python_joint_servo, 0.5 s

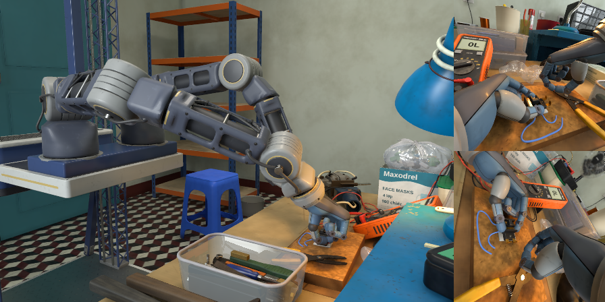R joints 25 83 58 59 -44 33 -32, 886 -58 622, -1 3 -100, 71 71 2, 0, tips 14 33 90, 17 43 92, 6 36 57, -9 35 50. L joints 5 73 6 80 124 46 -93, 863 -4 617, 14 -84 -52, -99 -13 -5, 9, tips 15 -24 104, 13 -54 106, 5 -38 53, -8 -37 47. Torso joints 359. Camera 1092 -758 931, -53 83 -17, 85 53 0
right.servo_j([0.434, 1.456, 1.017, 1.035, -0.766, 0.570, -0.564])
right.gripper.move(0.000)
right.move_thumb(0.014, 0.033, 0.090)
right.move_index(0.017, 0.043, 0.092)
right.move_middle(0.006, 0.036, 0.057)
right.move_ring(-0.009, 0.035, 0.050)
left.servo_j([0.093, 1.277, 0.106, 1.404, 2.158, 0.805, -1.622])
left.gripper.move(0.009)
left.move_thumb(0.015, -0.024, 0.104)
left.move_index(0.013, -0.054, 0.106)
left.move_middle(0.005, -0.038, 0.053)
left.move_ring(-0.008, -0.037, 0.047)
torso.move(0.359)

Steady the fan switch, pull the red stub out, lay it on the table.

right.servo_j([0.472, 1.207, 0.751, 1.453, -0.697, 0.169, -0.056])
right.move_thumb(0.015, 0.035, 0.089)
right.move_index(0.017, 0.041, 0.090)
right.move_ring(-0.008, 0.035, 0.050)
left.servo_j([0.091, 1.280, 0.106, 1.403, 2.160, 0.803, -1.624])
left.gripper.move(0.000)
left.move_thumb(0.016, -0.055, 0.090)
left.move_index(0.019, -0.022, 0.090)
left.move_middle(0.005, -0.038, 0.052)
